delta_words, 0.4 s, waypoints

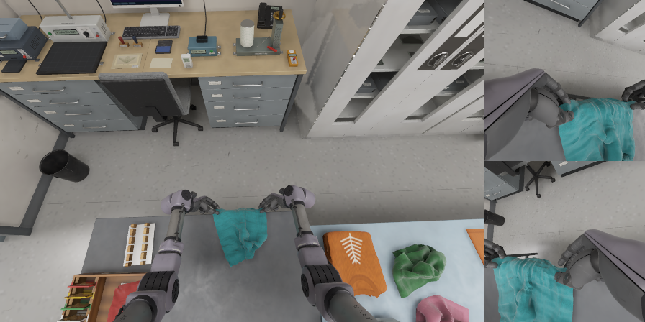R 97 919 160, -75 44 -50, -2 73 68, 12, tips 16 32 125, 22 60 126, 5 57 125, -11 40 66, -27 37 59. L -122 920 154, 80 42 -42, 3 -73 -68, 12, tips 16 -31 125, 22 -59 125, 5 -57 125, -11 -40 66, -27 -37 59. Base. Camera 1731, 0 91 41, 100 0 0

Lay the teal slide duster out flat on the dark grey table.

R up 3 tipaway 1 open 1t500500500i500500500m500500499r500500500l500500500 L up 2 tipaway 1 open 1t500500500i500500500m500500501r500500500l500500499 B500500500
